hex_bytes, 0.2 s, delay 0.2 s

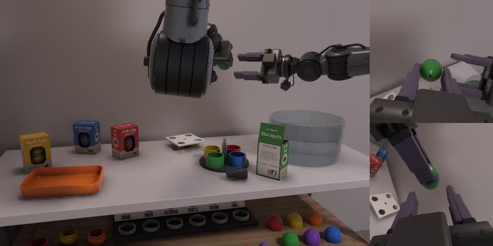R 174 94 1072, -90 4 44, 24 -79 56, 54. L 117 77 1063, 36 36 86, 92 0 -38, 40. Base. Camera 371, 0 25 97, 100 0 0

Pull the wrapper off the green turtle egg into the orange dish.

8008008008008008006C8800800800800800800996800800800
